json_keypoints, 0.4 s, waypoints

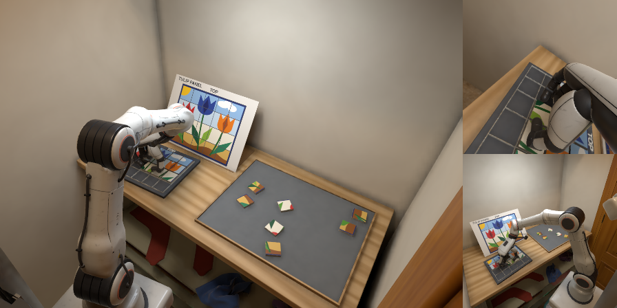R 528 207 24, -14 1 -99, 9 100 0, 25, tips 23 35 155, 24 98 156, 9 64 89, -15 61 79, -31 60 72. Base. Camera -213 -435 858, 73 28 -62, 39 -92 4
{"arm": {"points": [544.2, 205.8, 143.1, 525.9, 185.1, 24.2, 529.9, 229.6, 24.3], "thumb": [23.2, 34.9, 155.1], "index": [23.9, 97.6, 156.5], "middle": [9.2, 64.4, 88.7], "ring": [-14.7, 60.9, 79.4], "little": [-31.3, 59.7, 72.0]}, "base": [0.0, 0.0, 0.000]}

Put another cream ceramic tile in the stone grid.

{"arm": {"points": [544.2, 205.8, 143.3, 525.8, 183.5, 24.4, 530.1, 231.3, 24.5], "thumb": [23.2, 31.9, 155.1], "index": [22.9, 100.6, 156.5], "middle": [9.2, 61.4, 98.7], "ring": [-14.7, 58.9, 84.4], "little": [-31.3, 57.7, 76.0]}}
